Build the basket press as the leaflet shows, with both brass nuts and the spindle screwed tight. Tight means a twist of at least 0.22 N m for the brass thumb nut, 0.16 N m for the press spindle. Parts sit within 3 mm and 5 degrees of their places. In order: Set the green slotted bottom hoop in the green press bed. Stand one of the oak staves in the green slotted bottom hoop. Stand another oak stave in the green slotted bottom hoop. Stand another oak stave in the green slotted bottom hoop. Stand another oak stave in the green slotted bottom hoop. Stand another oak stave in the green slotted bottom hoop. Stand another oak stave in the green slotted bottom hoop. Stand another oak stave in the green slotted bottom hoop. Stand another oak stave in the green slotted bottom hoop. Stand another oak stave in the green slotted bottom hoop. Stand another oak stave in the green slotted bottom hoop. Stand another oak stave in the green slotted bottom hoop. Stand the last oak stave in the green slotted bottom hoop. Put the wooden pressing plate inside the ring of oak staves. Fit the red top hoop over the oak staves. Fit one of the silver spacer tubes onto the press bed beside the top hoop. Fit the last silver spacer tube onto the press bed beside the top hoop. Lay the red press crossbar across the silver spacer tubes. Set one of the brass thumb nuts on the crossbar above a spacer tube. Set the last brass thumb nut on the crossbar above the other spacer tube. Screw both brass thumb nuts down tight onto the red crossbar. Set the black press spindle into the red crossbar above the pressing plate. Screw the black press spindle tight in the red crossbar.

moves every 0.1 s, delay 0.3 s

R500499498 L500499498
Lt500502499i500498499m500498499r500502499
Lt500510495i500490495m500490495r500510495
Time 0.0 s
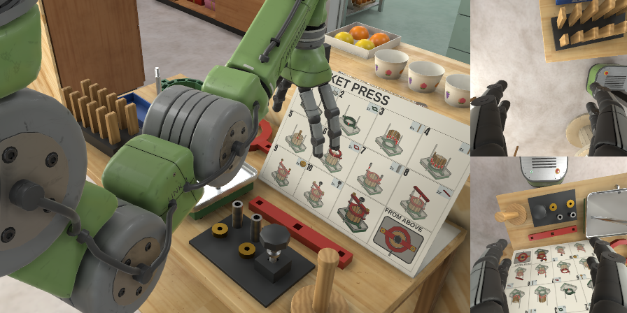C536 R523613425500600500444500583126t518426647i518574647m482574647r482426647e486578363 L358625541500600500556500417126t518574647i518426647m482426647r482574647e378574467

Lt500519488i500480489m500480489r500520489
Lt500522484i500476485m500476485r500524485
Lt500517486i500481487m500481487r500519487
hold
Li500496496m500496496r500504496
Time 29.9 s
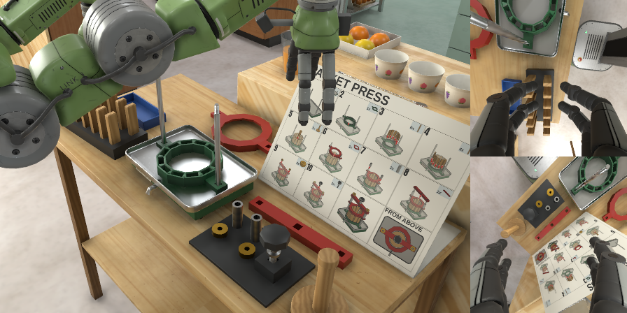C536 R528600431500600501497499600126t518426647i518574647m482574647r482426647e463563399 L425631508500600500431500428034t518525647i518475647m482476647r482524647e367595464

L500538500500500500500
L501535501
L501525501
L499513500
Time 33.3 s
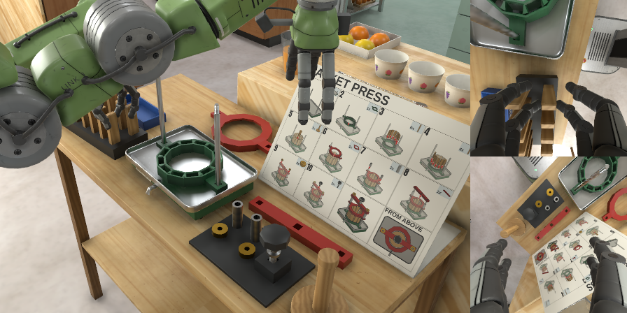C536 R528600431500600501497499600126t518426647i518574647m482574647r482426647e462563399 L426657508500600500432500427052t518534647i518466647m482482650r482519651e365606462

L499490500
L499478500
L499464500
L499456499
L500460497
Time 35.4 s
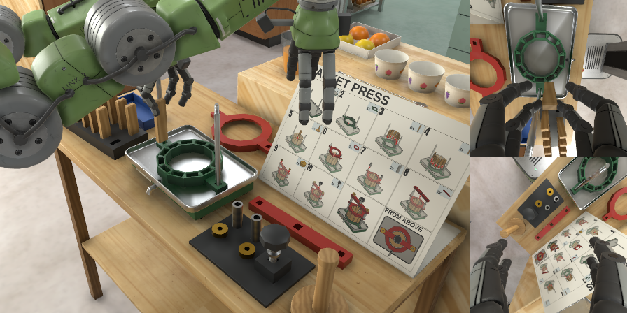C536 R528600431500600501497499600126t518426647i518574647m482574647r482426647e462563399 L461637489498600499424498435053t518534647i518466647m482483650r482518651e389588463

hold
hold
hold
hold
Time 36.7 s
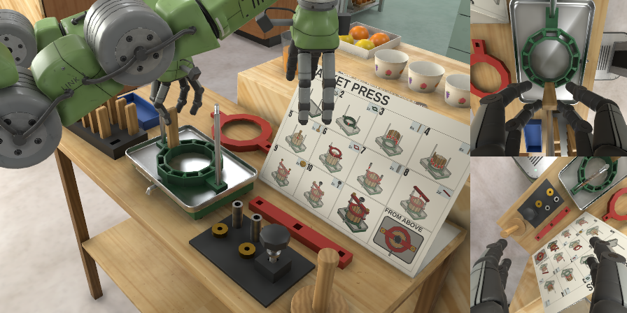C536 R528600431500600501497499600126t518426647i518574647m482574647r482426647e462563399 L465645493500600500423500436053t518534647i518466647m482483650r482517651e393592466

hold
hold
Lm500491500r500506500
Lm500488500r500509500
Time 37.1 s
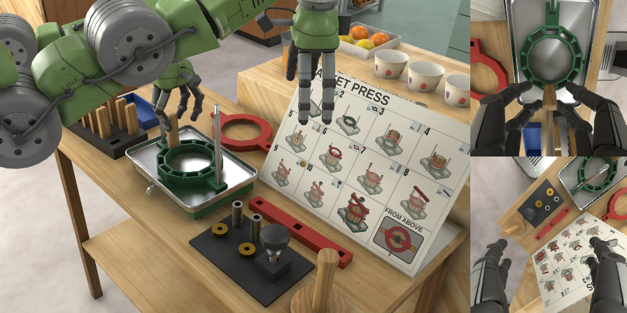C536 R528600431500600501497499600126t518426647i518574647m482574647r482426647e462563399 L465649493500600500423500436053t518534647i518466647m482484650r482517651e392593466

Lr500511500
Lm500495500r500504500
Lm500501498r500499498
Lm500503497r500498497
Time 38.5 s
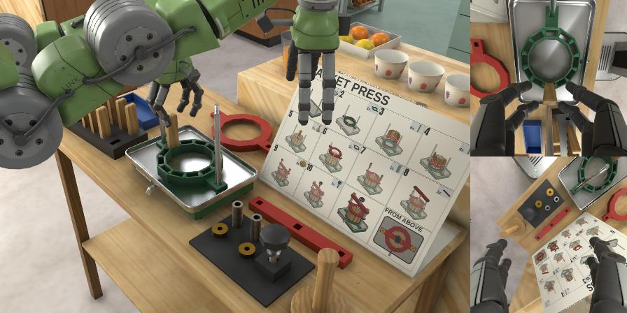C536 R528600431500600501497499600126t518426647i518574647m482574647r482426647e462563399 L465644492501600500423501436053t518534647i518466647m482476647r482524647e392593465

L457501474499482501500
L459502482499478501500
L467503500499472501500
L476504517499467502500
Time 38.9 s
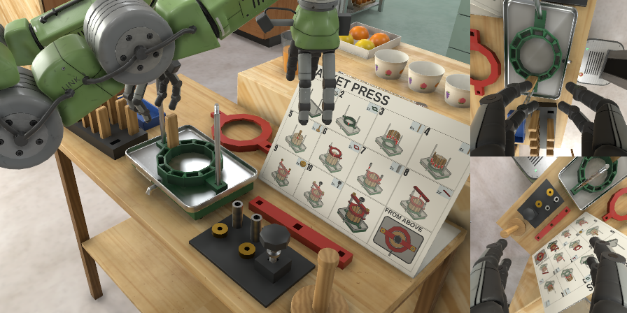C536 R528600431500600501497499600126t518426647i518574647m482574647r482426647e462563399 L452638483502600501434502425053t518534647i518466647m482476647r482524647e379592459

L485504533499463502500
L492504543499462501500
L497504550500462500500
L498504553501462500500
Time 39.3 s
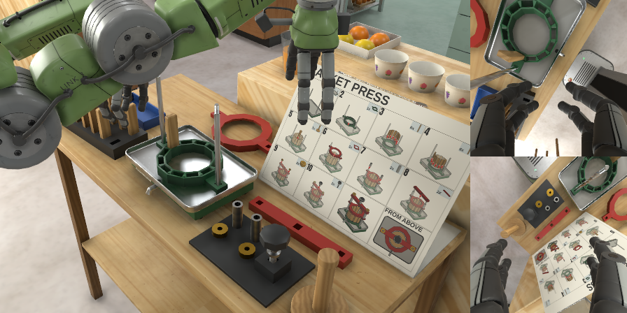C536 R528600431500600501497499600126t518426647i518574647m482574647r482426647e462563399 L438639482501600500468501405053t518534647i518466647m482476647r482524647e367591456

L497503554501461500500
L497504552501462500500
L497511547501466500500
L497519538501473500500
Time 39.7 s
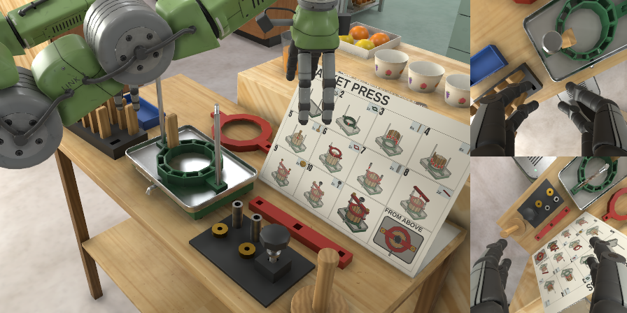C536 R528600431500600501497499600126t518426647i518574647m482574647r482426647e462563399 L437641503500600499524499403053t518534647i518466647m482476647r482524647e371588463

L498523523501484499500
L498521509502493499500
L498513502
hold
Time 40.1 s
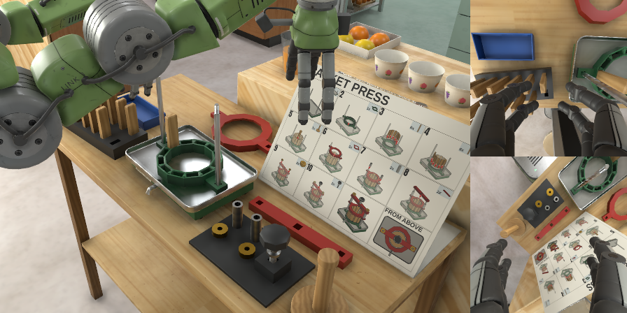C536 R528600431500600501497499600126t518426647i518574647m482574647r482426647e462563399 L436646523499600498568499426053t518534647i518466647m482476647r482524647e378586474

hold
L500500499500500500500
hold
hold
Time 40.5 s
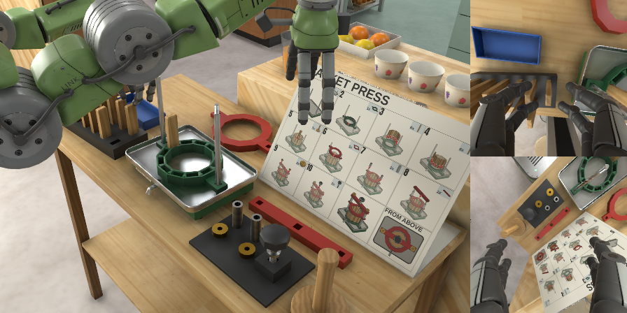C536 R528600431500600501497499600126t518426647i518574647m482574647r482426647e462563399 L436652526500600500572500431053t518534647i518466647m482476647r482524647e378589475

Lm500506500r500494500
hold
hold
hold
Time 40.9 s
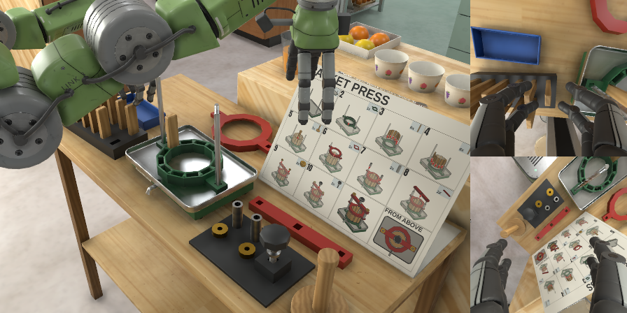C536 R528600431500600501497499600126t518426647i518574647m482574647r482426647e462563399 L436652526500600499572500431053t518534647i518466647m482476647r482524647e378589475

hold
hold
hold
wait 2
L499504499
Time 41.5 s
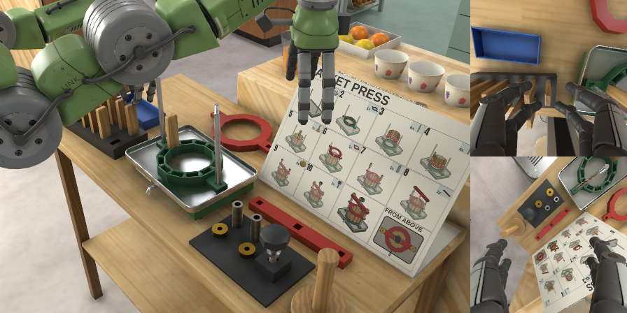C536 R528600431500600501497499600126t518426647i518574647m482574647r482426647e462563399 L436652526500600500572500431053t518534647i518466647m482482647r482518647e378589475

L499510499
L499512499
L499511499
L499506499
L498502499
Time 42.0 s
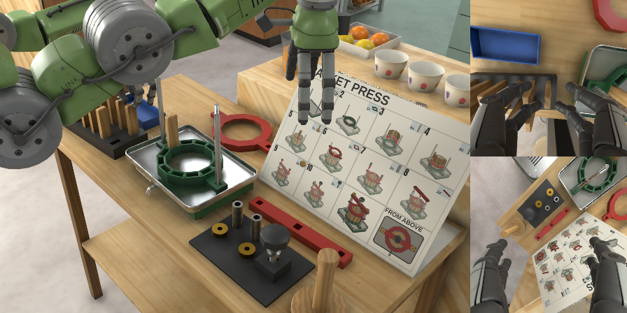C536 R528600431500600501497499600126t518426647i518574647m482574647r482426647e462563399 L436655525500600499572500431053t518534647i518466647m482482647r482518647e378590475

hold
Lm500501499
Lm500505499r500491500
Lm500510500r500490500
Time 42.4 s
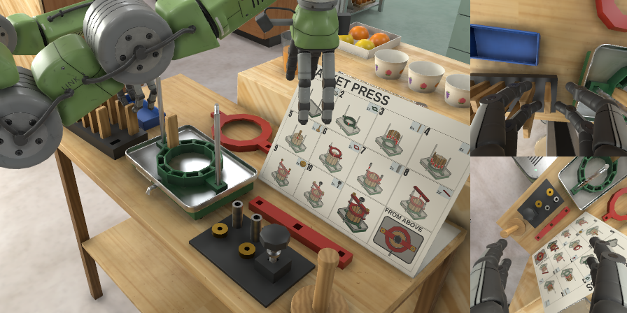C536 R528600431500600501497499600126t518426647i518574647m482574647r482426647e462563399 L436657525500600499572500431053t518534647i518466647m482482647r482518647e378591475

Lm500509500
Lm500507500r500495499
Lm500511498r500492498
Lm500513497r500488496
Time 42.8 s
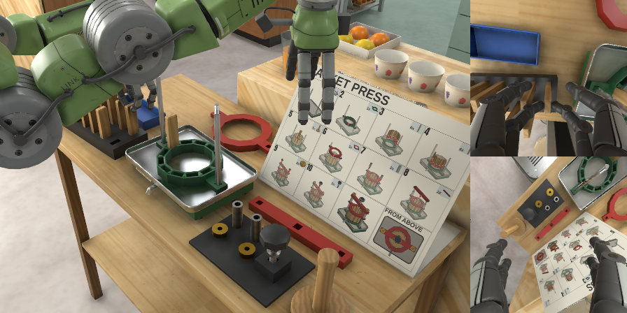C536 R528600431500600501497499600126t518426647i518574647m482574647r482426647e462563399 L436657525500600500572500431053t518534647i518466647m482487647r482512647e378591475

Lm500515495r500485495
Lm500517493r500483494
Lm500517492r500482492
hold
hold
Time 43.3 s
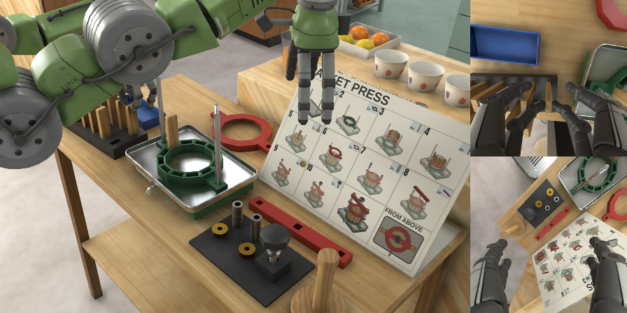C536 R528600431500600501497499600126t518426647i518574647m482574647r482426647e462563399 L436657525500600500572500431053t518534647i518466647m482489648r482512648e378591475

L499488500
L498475501
L498460501
L499451499
L504449498500501500500
Re501499501 L510456498500504500500e512485506
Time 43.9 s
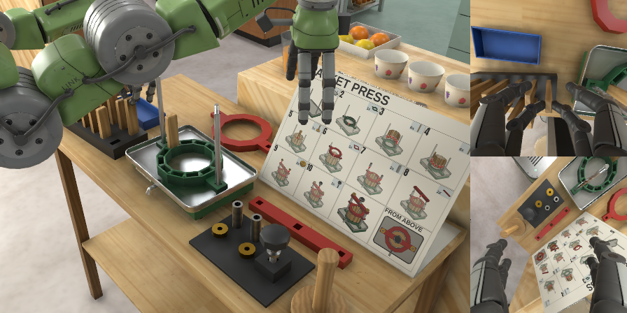C536 R528600431500600501497499600126t518426647i518574647m482574647r482426647e462563399 L436650526500600500572500431053t518534647i518466647m482489648r482512648e378589475

L525471497500509500500
L538488496499514500500
L548500494499518500500
L553506493500520500500
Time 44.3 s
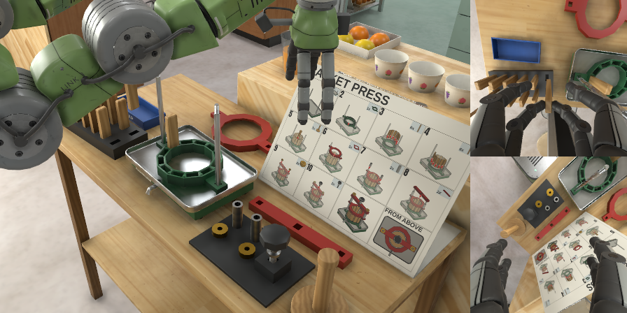C536 R528600431500600501497499600126t518426647i518574647m482574647r482426647e462563399 L439631525501600501569500428053t518534647i518466647m482489648r482512648e379580475

L554508490501521499500
L550507486501521499500
L537507476501519499500
L523506465500516498500
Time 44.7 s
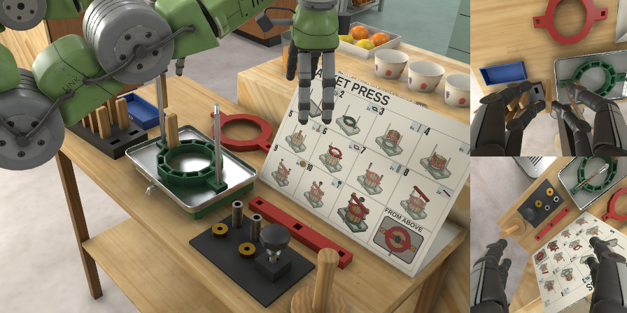C536 R528600431500600501497499600126t518426647i518574647m482574647r482426647e462563399 L460631522499600499548500412053t518534647i518466647m482489648r482512648e394577480

L508507458500512498500
L499507458500509499500
L496512471500506500500
L498515486500503500500
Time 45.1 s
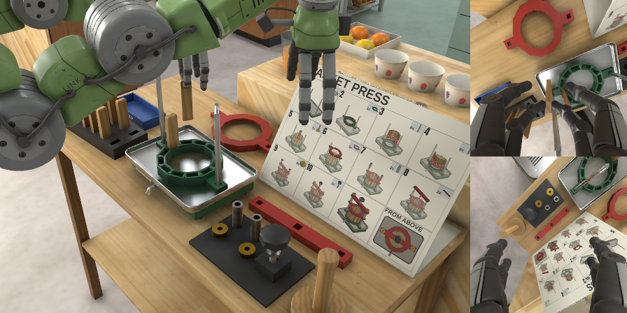C536 R528600431500600501497499600126t518426647i518574647m482574647r482426647e462563398 L475635511499600499523500403053t518534647i518466647m482489648r482512648e405575478

L499511496
L499504499
hold
hold
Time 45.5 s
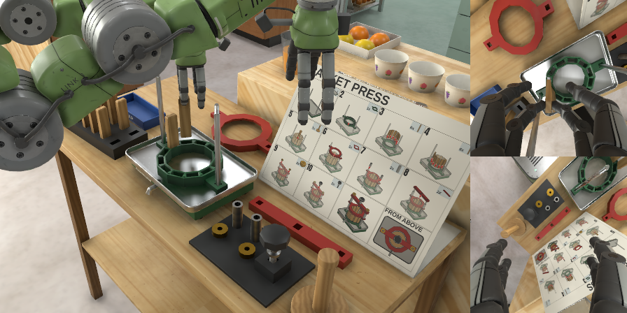C536 R528600431500600501497499600126t518426647i518574647m482574647r482426647e462563399 L474640500499600500516500401053t518534647i518466647m482489648r482512648e402580471

hold
hold
L498505500
L498510500
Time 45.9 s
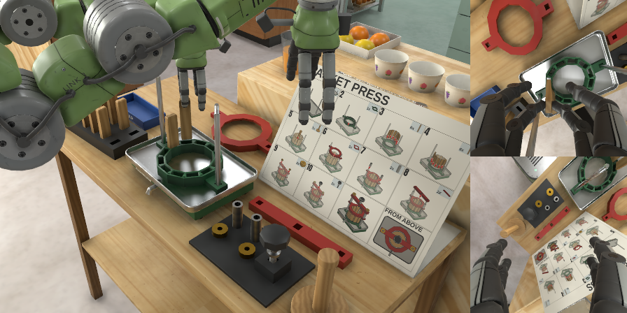C536 R528600431500600501497499600126t518426647i518574647m482574647r482426647e462563399 L474640500499600500516500401053t518534647i518466647m482489648r482512648e402580471

L498513500
L499513499500500499500
L498514499
L498512499
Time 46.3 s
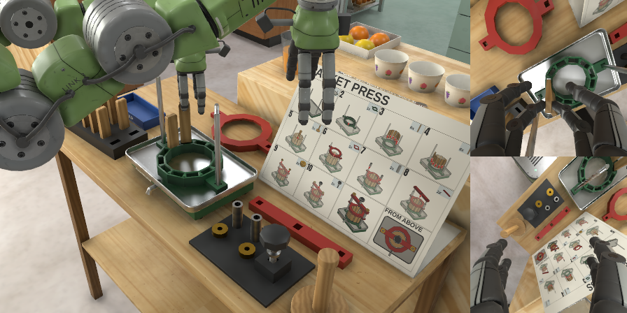C536 R528600431500600501497499600126t518426647i518574647m482574647r482426647e462563399 L474643500499600500516500401053t518534647i518466647m482489648r482512648e402581471

L498507500
hold
hold
Lm500494500r500506500
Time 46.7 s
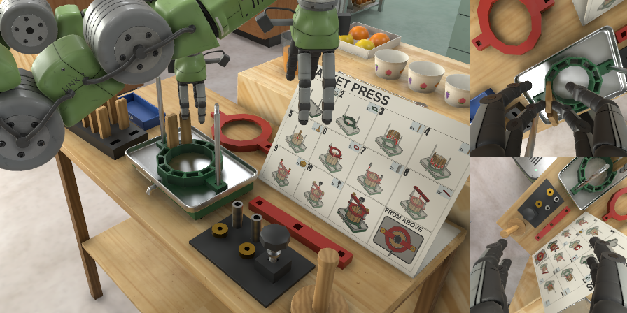C536 R528600431500600501497499600126t518426647i518574647m482574647r482426647e462563399 L474649500500600500516500401053t518534647i518466647m482489648r482512648e402584471

Lm500490500r500510500
Lm500490500r500510500
hold
Lm500500499r500500499
Lr500497499
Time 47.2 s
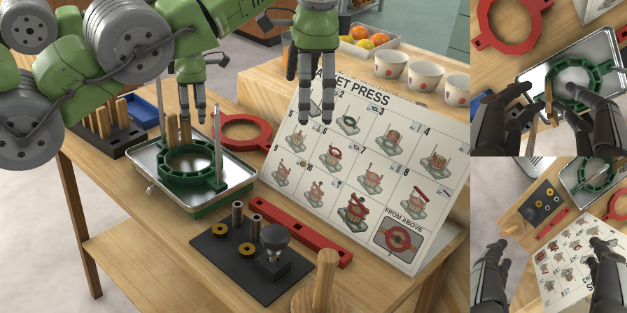C536 R528600431500600501497499600126t518426647i518574647m482574647r482426647e462563399 L474649500500600500516500401053t518534647i518466647m482485648r482516648e402584471

Lm500503499
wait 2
L498489500
L498479503500499500500
L495475511500497500500
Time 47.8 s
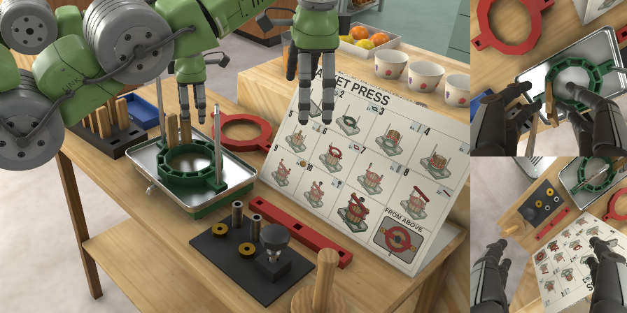C536 R528600431500600501497499600126t518426647i518574647m482574647r482426647e462563399 L474649500500600500516500401053t518534647i518466647m482482647r482519647e402584471

L491478521500494500500
L488489535500491500500
L484501545500488500500
L476507546500485500500
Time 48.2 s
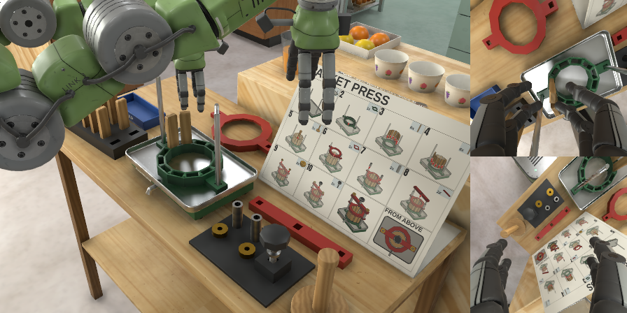C536 R528600431500600501497499600126t518426647i518574647m482574647r482426647e462563399 L473641503500600500519500402053t518534647i518466647m482482647r482519647e401581472

L468509541500484500500
L459510531500483500500
L453509521501483500500
L448510511501484500500
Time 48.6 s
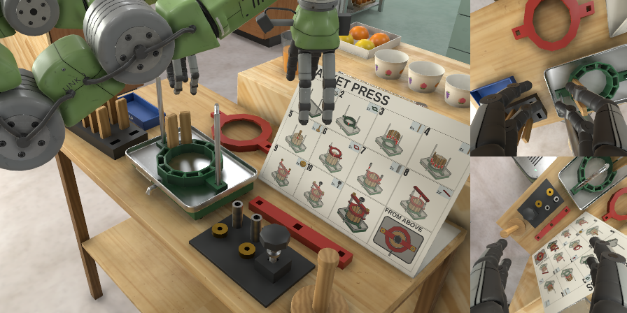C536 R528600431500600501497499600126t518426647i518574647m482574647r482426647e462563399 L465642521500600500538500407053t518534647i518466647m482482647r482519647e400579480

L447509507500484500500
L450509505500485500500
L456510505500487501500
L470514503500491501500
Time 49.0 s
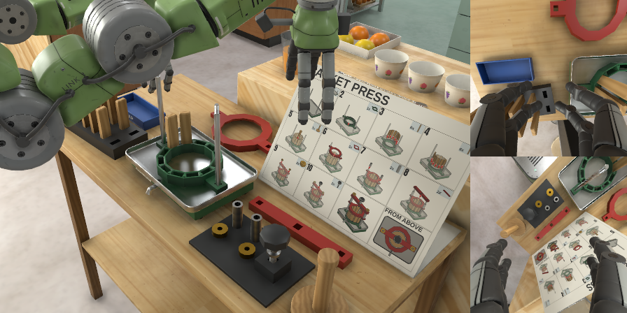C536 R528600431500600501497499600126t518426647i518574647m482574647r482426647e462563398 L445646530501600500559500419053t518534647i518466647m482482647r482519647e387584481

L484518501500495501500
L494519500
L498517499
L499510499
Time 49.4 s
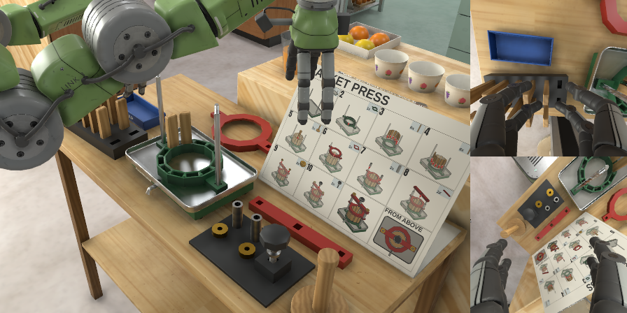C536 R528600431500600501497499600126t518426647i518574647m482574647r482426647e462563399 L429651532501600500572499431053t518534647i518466647m482482647r482519647e375588477

hold
hold
Lm500508500r500491500
Lm500510500r500489500
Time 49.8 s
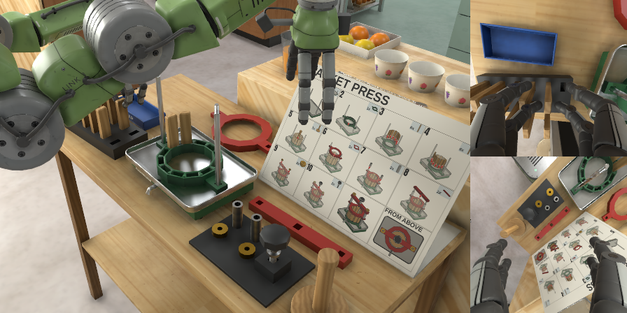C536 R528600431500600501497499600126t518426647i518574647m482574647r482426647e462563399 L429657532500600500572500431053t518534647i518466647m482482647r482519647e375591476

hold
Lm500507499r500493499
Lm500510497r500490497
Lm500514495r500487495
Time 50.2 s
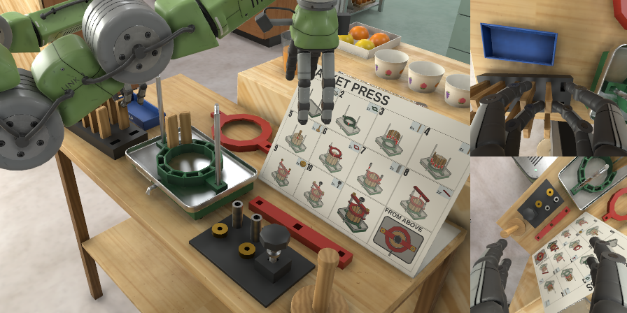C536 R528600431500600501497499600126t518426647i518574647m482574647r482426647e462563399 L429657532500600500572500431053t518534647i518466647m482488648r482512648e375591476

Lm500517493r500484493
Lm500518492r500483492
Lr500482492
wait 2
L499488500
L499475500
L499461500
L499453499e503483503
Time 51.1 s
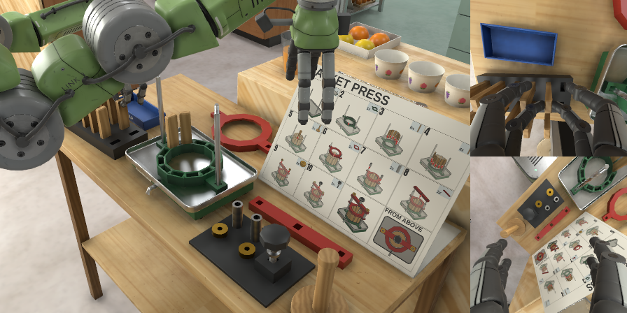C536 R528600431500600501497499600126t518426647i518574647m482574647r482426647e462563399 L429657532500600500572500431053t518534647i518466647m482489648r482511648e375591476

L503453498499502500500e506485505
L510459497499506500500e511487507
L525470495500513500500
L539479491500520500500
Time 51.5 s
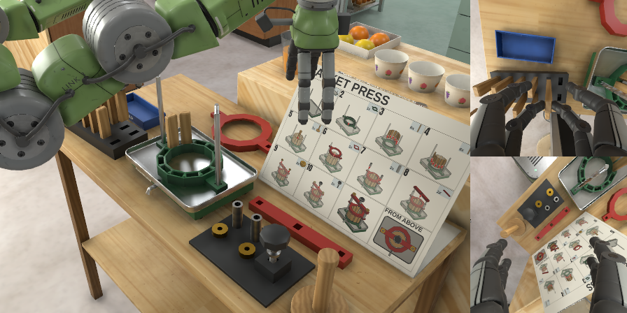C536 R528600431500600501497499600126t518426647i518574647m482574647r482426647e462563399 L429643532500600501572500431053t518534647i518466647m482489648r482511648e375585476

L547483486499524501500
L550482482500527500500
L547482477500528499500
L544482471500528499500e529490497
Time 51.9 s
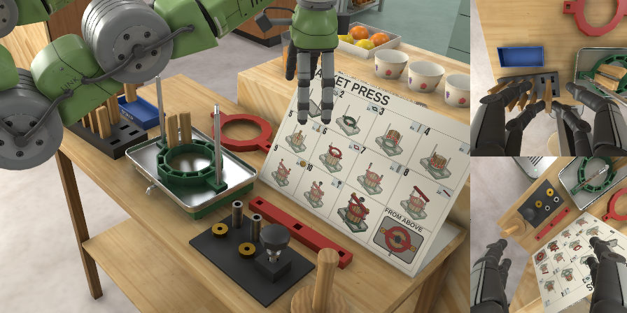C536 R528600431500600501497499600126t518426647i518574647m482574647r482426647e462563399 L439629530500600500559500419053t518534647i518466647m482489648r482511648e382580479

L540482465500528499500e527491492
L537482462500528499500e525490489
Re502499501 L536482462500527499500e525489488
L534485463500526499500
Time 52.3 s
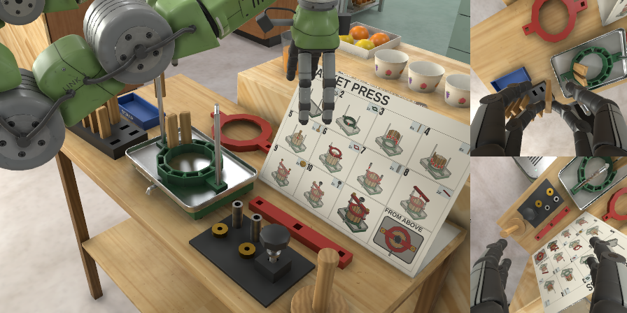C536 R528600431500600501497499600126t518426647i518574647m482574647r482426647e462563399 L460622520499600500522500402053t518534647i518466647m482489648r482511648e395573479

L528492468500522499500
L520502476500517499500
L511519486500510499500
L503535495
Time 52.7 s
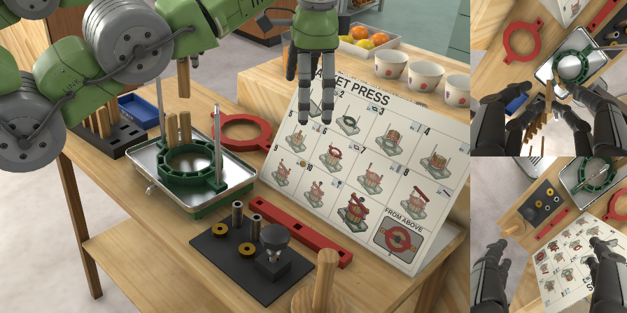C536 R528600431500600501497499600126t518426647i518574647m482574647r482426647e462563399 L476615504500600500481500402053t518534647i518466647m482489648r482511648e406569474

L499546499
L498548500
L498539500500500499500
L498527500
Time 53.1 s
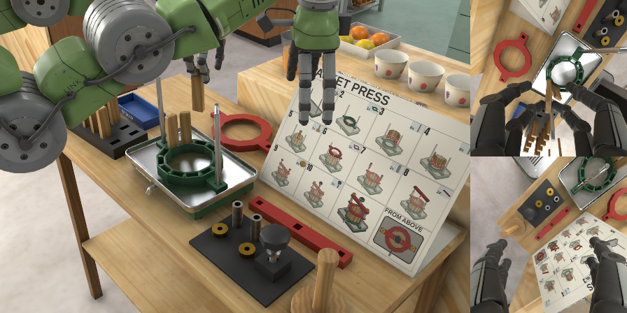C536 R528600431500600501497499600126t518426647i518574647m482574647r482426647e462563399 L482622497500600500465500406053t518534647i518466647m482489648r482511648e410572471

L498513500
hold
hold
hold
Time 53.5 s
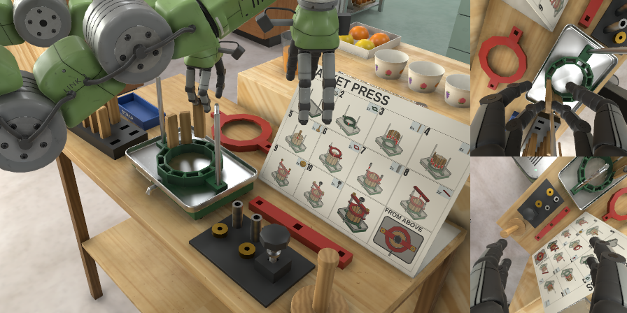C536 R528600431500600501497499600126t518426647i518574647m482574647r482426647e462563399 L482639497500600500465500406053t518534647i518466647m482489648r482511648e409581471

hold
L498500500
Le501494501
L498504500
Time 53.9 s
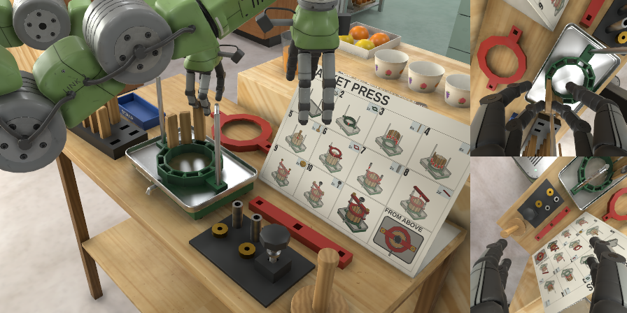C536 R528600431500600501497499600126t518426647i518574647m482574647r482426647e462563399 L482640497500600500465500406053t518534647i518466647m482489648r482511648e409582471

L498509501500499500500
L498513501
L499512500
L498514500
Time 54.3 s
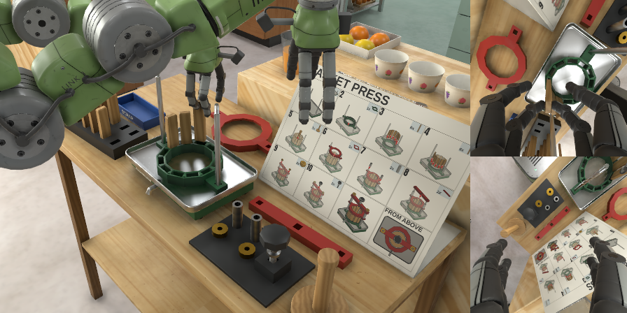C536 R528600431500600501497499600126t518426647i518574647m482574647r482426647e462562398 L482642497500600500465500406053t518534647i518466647m482489648r482511648e408581471

L498512500
L498507500
hold
hold
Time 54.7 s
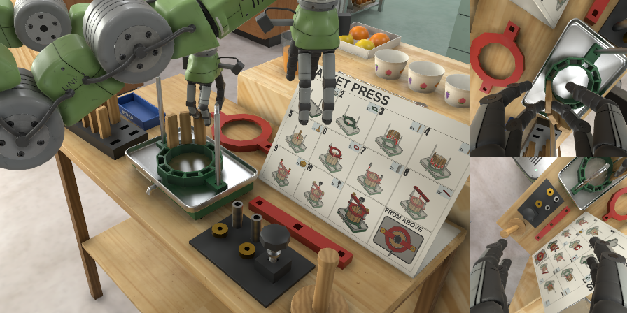C536 R528600431500600501497499600126t518426647i518574647m482574647r482426647e462562399 L482648497500600500466500406053t518534647i518466647m482489648r482511648e409583471

hold
Lm500494500r500506500
Lm500490500r500510500
hold
Lm500493500r500507500
